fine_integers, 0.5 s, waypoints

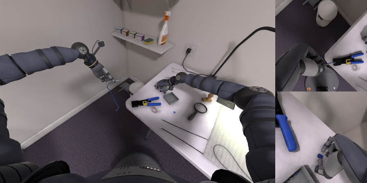R 636 -166 739, 0 0 -100, 58 81 0, 11, tips 17 29 106, 17 65 108, 6 44 74, -10 40 66, -22 40 60. L 541 171 931, -42 -69 -59, -64 -24 73, 0, tips 17 -41 124, 18 -54 126, 6 -45 62, -10 -43 56, -22 -42 51. Base. Head 2 50. Camera 128 3 1323, 65 3 -76, 4 -100 0
63574,-16553,73868,9628,29872,-43,1080,1707,2883,10649,1743,6541,10767,598,4385,7414,-1020,4001,6600,-2168,3951,5973,54087,17101,93148,19414,-10332,-559,0,1664,-4114,12445,1779,-5362,12568,635,-4550,6225,-1004,-4311,5561,-2184,-4169,5117,0,0,0,415,8652

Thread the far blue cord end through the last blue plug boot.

63602,-16564,73553,9633,29869,-42,1065,1711,2875,10650,1723,6552,10769,591,4392,7487,-1029,4074,6567,-2110,3973,5979,54090,17104,93158,19415,-10333,-557,0,1860,-5032,12135,1833,-4325,12172,634,-4551,6215,-1018,-4342,5541,-2143,-4167,5115,4,-1,-3,410,8653
